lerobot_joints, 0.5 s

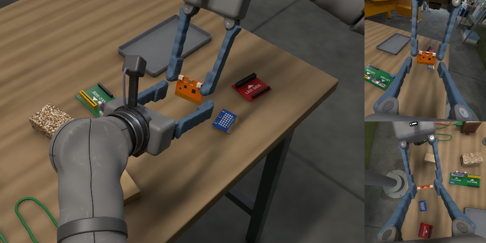R joints 64 9 -31 54 115 -131 -27, 652 -54 162, -14 53 -84, 97 26 -1, 50. L joints 45 22 -42 80 106 -64 -33, 645 -28 133, 24 -87 -42, -96 -26 -1, 75. Camera 279 327 651, 48 -46 -75, -69 -72 1
{"right_j1.pos": 64.3, "right_j2.pos": 8.6, "right_j3.pos": -31.2, "right_j4.pos": 53.7, "right_j5.pos": 115.4, "right_j6.pos": -131.0, "right_j7.pos": -26.6, "right_grip.pos": 41, "left_j1.pos": 44.9, "left_j2.pos": 21.8, "left_j3.pos": -42.3, "left_j4.pos": 80.0, "left_j5.pos": 106.5, "left_j6.pos": -64.0, "left_j7.pos": -33.4, "left_grip.pos": 61}

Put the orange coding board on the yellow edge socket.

{"right_j1.pos": 64.5, "right_j2.pos": 9.0, "right_j3.pos": -32.1, "right_j4.pos": 53.7, "right_j5.pos": 112.4, "right_j6.pos": -129.9, "right_j7.pos": -25.3, "right_grip.pos": 30, "left_j1.pos": 45.2, "left_j2.pos": 27.8, "left_j3.pos": -45.9, "left_j4.pos": 89.0, "left_j5.pos": 88.7, "left_j6.pos": -59.2, "left_j7.pos": -6.6, "left_grip.pos": 61}
